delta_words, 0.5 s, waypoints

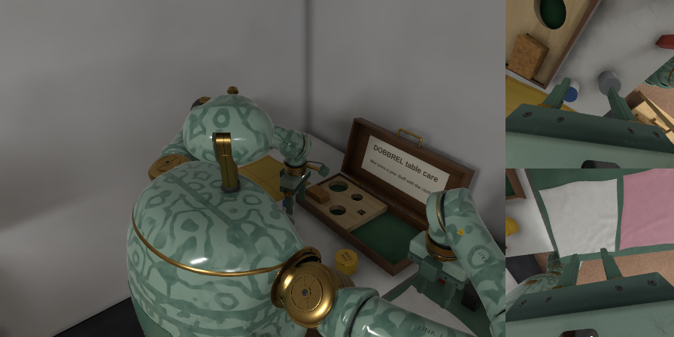R 307 709 577, 0 100 0, 63 -1 -78, 40. L 71 836 1048, -1 100 1, -53 0 -85, 70. Base. Camera 923, -4 56 83, 100 7 0

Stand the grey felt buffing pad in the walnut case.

R right 0 L left 31 down 1 near 37 ccw 9 B500500500
